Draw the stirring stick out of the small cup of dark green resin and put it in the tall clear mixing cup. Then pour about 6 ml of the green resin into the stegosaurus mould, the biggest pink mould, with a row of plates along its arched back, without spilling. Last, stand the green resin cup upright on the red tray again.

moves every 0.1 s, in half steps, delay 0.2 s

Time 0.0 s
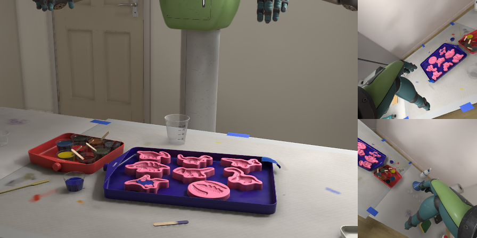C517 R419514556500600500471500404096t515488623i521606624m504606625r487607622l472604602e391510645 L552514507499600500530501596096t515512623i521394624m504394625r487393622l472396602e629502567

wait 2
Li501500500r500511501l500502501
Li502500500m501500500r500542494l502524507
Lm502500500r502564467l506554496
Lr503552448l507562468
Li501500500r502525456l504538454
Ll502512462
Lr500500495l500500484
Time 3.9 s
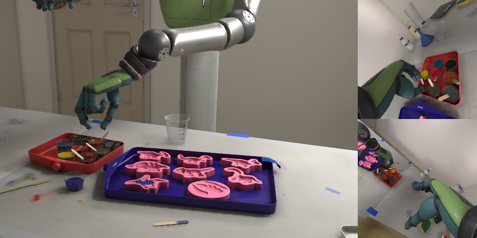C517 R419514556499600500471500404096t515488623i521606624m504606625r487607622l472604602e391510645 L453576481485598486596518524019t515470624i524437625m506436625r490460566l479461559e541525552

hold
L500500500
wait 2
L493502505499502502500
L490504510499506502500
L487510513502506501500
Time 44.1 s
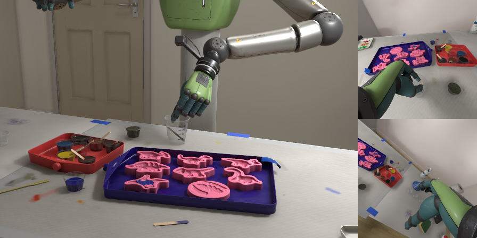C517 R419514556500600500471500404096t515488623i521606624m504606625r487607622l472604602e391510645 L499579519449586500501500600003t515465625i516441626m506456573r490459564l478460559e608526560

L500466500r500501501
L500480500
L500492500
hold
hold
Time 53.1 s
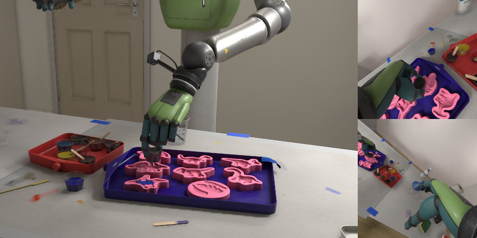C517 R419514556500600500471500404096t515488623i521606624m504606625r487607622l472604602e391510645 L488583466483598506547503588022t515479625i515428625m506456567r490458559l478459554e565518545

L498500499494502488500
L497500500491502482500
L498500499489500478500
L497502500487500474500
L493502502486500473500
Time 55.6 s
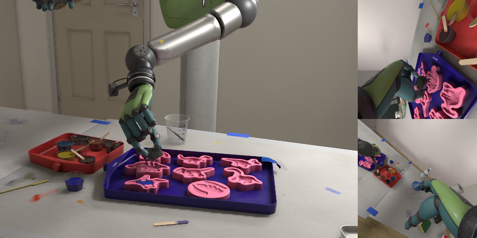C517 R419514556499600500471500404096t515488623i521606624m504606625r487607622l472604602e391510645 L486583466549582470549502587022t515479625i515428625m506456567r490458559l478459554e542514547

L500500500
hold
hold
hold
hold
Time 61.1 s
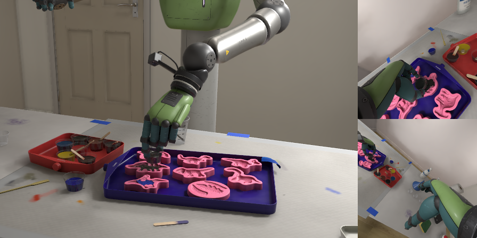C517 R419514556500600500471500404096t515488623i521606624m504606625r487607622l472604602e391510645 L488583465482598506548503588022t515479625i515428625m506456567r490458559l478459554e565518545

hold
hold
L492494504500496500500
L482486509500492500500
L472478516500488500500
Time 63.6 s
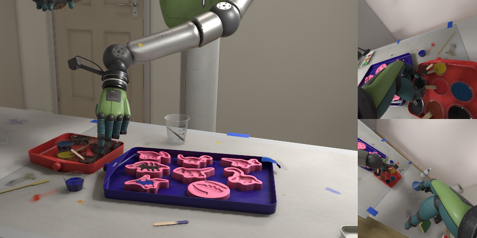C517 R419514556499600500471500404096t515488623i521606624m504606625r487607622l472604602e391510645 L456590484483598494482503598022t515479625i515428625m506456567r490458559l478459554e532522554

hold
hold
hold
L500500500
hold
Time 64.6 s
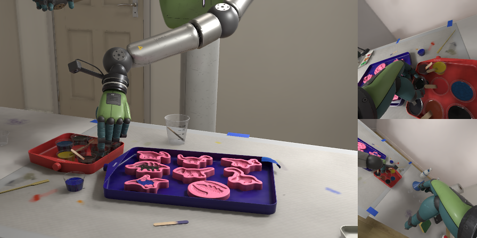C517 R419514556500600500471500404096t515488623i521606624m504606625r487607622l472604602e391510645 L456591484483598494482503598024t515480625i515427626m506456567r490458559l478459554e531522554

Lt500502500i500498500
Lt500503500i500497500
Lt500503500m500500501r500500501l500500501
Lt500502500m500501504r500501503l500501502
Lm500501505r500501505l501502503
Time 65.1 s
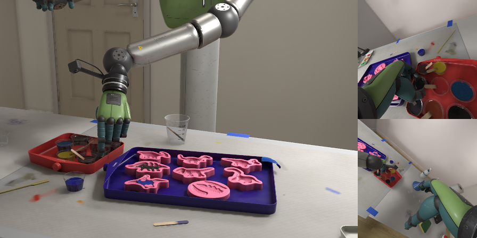C517 R419514556500600500471500404096t515488623i521606624m504606625r487607622l472604602e391510645 L456591484483598494482503598029t515483625i515424626m506456567r490458559l478459554e532522554

Lm500500505r500501505l501502503
Lm500500504r500500504l501501504
Lr500500502l500500502
Lr500500501
Lt500499500r500500501l500500501
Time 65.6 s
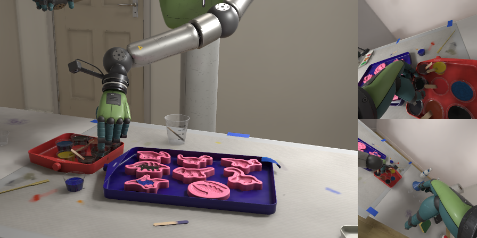C517 R419514556500600500471500404096t515488623i521606624m504606625r487607622l472604602e391510645 L456591484483598494482503598029t515484625i515423626m506457574r490460565l479461559e532522554

hold
hold
hold
hold
L500486500
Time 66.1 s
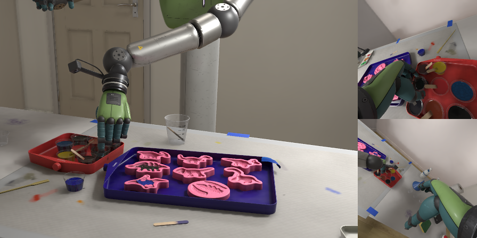C517 R419514556500600500471500404096t515488623i521606624m504606625r487607622l472604602e391510645 L456591484483598494482503598029t515483625i515423626m506457574r490459566l479461560e532522554

L498470499499500502500
L498458499
L502450501
L505436507e530474475
L513430516e543472473
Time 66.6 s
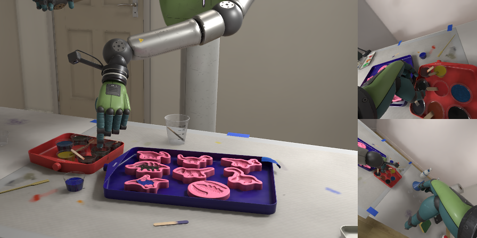C517 R419514556500600500471500404096t515488623i521606624m504606625r487607622l472604602e391510645 L456580484482598493482503598029t515483625i515423626m506457574r490459566l479461560e535520551

L526434534e563482473
L541446554e576492476
L546452560e576494482
L543460558e564494487
L533470545
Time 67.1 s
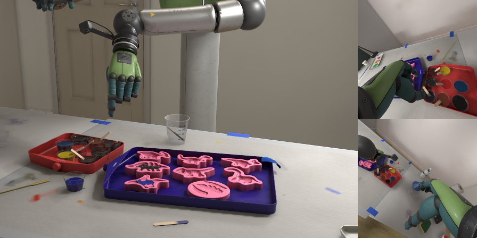C517 R419514556500600500471500404096t515488623i521606624m504606625r487607622l472604602e391510645 L465564496482598493482504598029t515483625i515423626m506457574r490459566l479461560e552515545

L523482529
L510492513
hold
hold
hold
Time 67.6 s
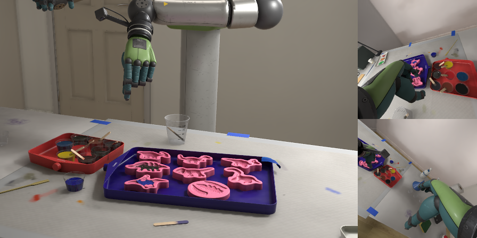C517 R419514556500600500471500404096t515488623i521606624m504606625r487607622l472604602e391510645 L470561502482598493482503598029t515483625i515423626m506457574r490459566l479461560e559514543

hold
hold
hold
hold
hold
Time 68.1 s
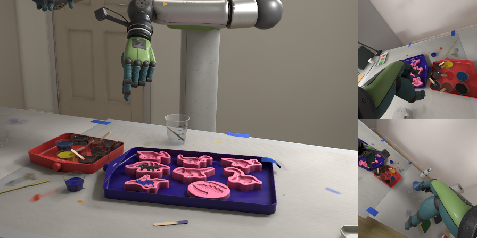C517 R419514556500600500471500404096t515488623i521606624m504606625r487607622l472604602e391510645 L470561502482598493482503598029t515483625i515423626m506457574r490459566l479461560e559514543

hold
hold
hold
hold
hold
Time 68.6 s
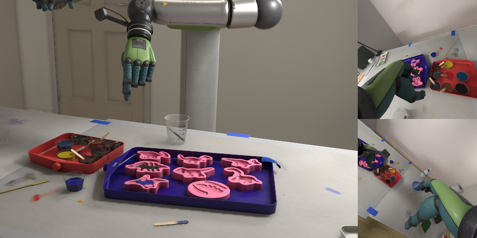C517 R419514556500600500471500404096t515488623i521606624m504606625r487607622l472604602e391510645 L470561502482598493482503598029t515483625i515423626m506457574r490459566l479461560e559514543

hold
hold
hold
hold
hold
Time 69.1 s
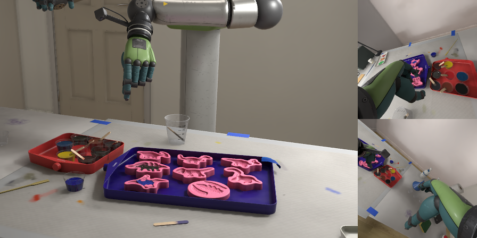C517 R419514556500600500471500404096t515488623i521606624m504606625r487607622l472604602e391510645 L470561502482598493482503598029t515483625i515423626m506457574r490459566l479461560e559514543

done
